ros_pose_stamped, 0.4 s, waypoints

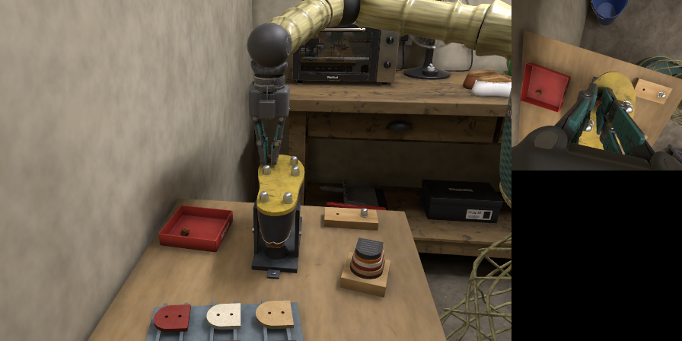R 688 49 172, 0 0 -100, -100 -3 0, 11. Camera 547 927 535, 18 -89 -41, -98 -19 -2
pose: {position: {x: 0.6883, y: 0.0493, z: 0.1721}, orientation: {x: 0.719, y: -0.695, z: 0.001, w: 0.001}}
gripper: {position: 0.0108}

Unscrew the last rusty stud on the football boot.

pose: {position: {x: 0.6883, y: 0.0492, z: 0.1741}, orientation: {x: 0.942, y: -0.337, z: -0.002, w: -0.001}}
gripper: {position: 0.0000}
